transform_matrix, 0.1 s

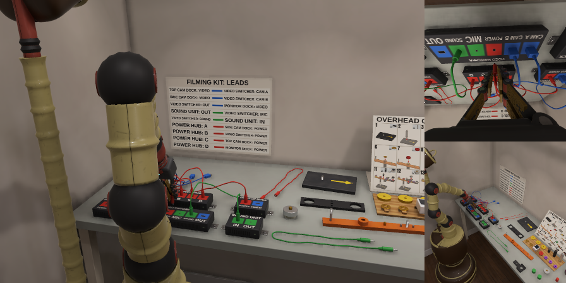R 411 167 904, 49 7 -87, -13 99 1, 11. Base. Camera -564 -446 1489, 86 40 -33, 41 -91 -4
matrix: -0.859 -0.134 0.494 0.411 -0.113 0.991 0.073 0.167 -0.499 0.007 -0.866 0.904; gripper: 0.011
base: 0.000 0.000 0.000

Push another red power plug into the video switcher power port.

matrix: -0.860 -0.134 0.493 0.402 -0.112 0.991 0.073 0.166 -0.499 0.007 -0.867 0.911; gripper: 0.007
